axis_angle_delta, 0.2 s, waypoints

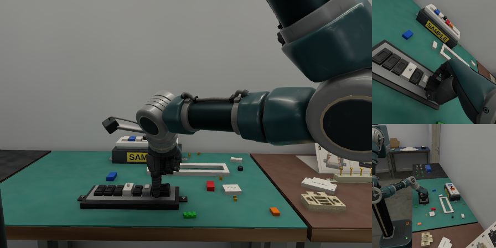R 367 -119 35, 0 0 -100, 100 0 0, 24, tips 15 20 125, 15 73 125, 6 45 63, -10 43 56, -22 42 51. Base. Camera -224 -176 309, 98 -1 -19, -1 -100 2

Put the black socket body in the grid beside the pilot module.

position: 0.0 0.0 0.8; gripper: 2.7; thumb: 0.0 -0.2 0.0; index: 0.0 0.1 0.0; middle: 0.0 -0.1 0.0; ring: 0.0 0.0 0.0; little: 0.1 -0.1 0.0
base: 0.0 0.0 0.0
